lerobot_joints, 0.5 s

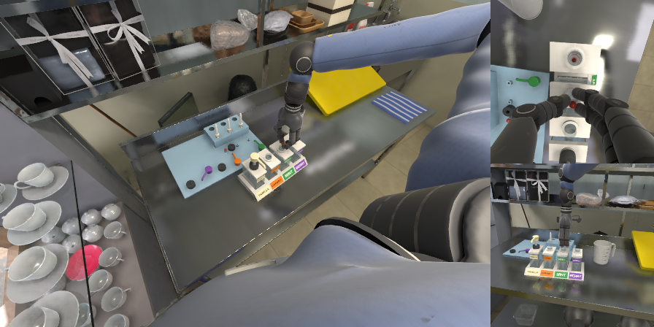R joints 110 66 -124 122 -73 -2 -51, 590 -432 183, 0 0 -100, -97 -25 0, 3, tips 0 -14 177, 15 9 177, -15 15 179. Torso joints 850. Head -24 53. Camera 123 -39 807, 55 -23 -80, -40 -92 0
{"j1.pos": 109.6, "j2.pos": 65.9, "j3.pos": -123.5, "j4.pos": 122.3, "j5.pos": -72.7, "j6.pos": -1.9, "j7.pos": -50.8, "grip.pos": 2, "thumb_x.pos": 0.0, "thumb_y.pos": -14.0, "thumb_z.pos": 177.0, "index_x.pos": 15.2, "index_y.pos": 8.5, "index_z.pos": 177.3, "middle_x.pos": -15.2, "middle_y.pos": 14.8, "middle_z.pos": 179.0, "t1.pos": 850.2, "pan.pos": -23.5, "tilt.pos": 53.3}

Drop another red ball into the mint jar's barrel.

{"j1.pos": 108.3, "j2.pos": 65.5, "j3.pos": -123.6, "j4.pos": 121.7, "j5.pos": -71.8, "j6.pos": -2.7, "j7.pos": -51.0, "grip.pos": 0, "thumb_x.pos": 0.0, "thumb_y.pos": -10.3, "thumb_z.pos": 175.7, "index_x.pos": 15.2, "index_y.pos": 9.0, "index_z.pos": 177.2, "middle_x.pos": -15.2, "middle_y.pos": 9.0, "middle_z.pos": 176.8, "t1.pos": 850.4, "pan.pos": -23.5, "tilt.pos": 53.2}
